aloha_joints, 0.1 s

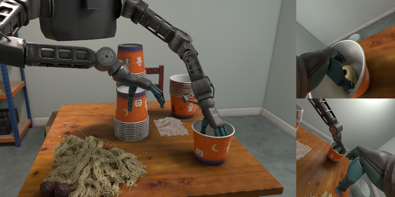R joints 62 43 -87 112 -141 40 -146, 498 -18 244, 14 14 -98, 64 74 19, 96, tips 15 -12 123, 21 106 124, 4 106 126, -12 106 122. L joints 50 35 -78 69 41 -34 37, 636 210 75, 0 0 -100, -97 24 0, 76, tips 15 -1 124, 21 -92 125, 4 -93 125, -12 -93 122. Torso joints 438. Base. Camera 1141 -565 578, -71 62 -34, 65 76 1
[0.879, 0.619, -1.369, 1.201, 0.711, -0.601, 0.643, 0.80, 0.015, -0.001, 0.124, 0.021, -0.092, 0.125, 0.004, -0.093, 0.125, -0.012, -0.093, 0.122, 1.079, 0.753, -1.513, 1.953, -2.456, 0.692, -2.554, 1.00, 0.015, -0.012, 0.123, 0.021, 0.106, 0.124, 0.004, 0.106, 0.126, -0.012, 0.106, 0.122, 0.438, 0.000, 0.000, 0.000]

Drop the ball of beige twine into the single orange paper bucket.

[0.905, 0.668, -1.349, 1.296, 0.726, -0.668, 0.647, 0.79, 0.015, -0.001, 0.124, 0.021, -0.093, 0.125, 0.004, -0.092, 0.125, -0.012, -0.093, 0.122, 1.079, 0.753, -1.513, 1.953, -2.456, 0.692, -2.554, 1.00, 0.015, -0.012, 0.123, 0.021, 0.106, 0.124, 0.004, 0.105, 0.125, -0.012, 0.107, 0.122, 0.438, 0.000, 0.000, 0.000]
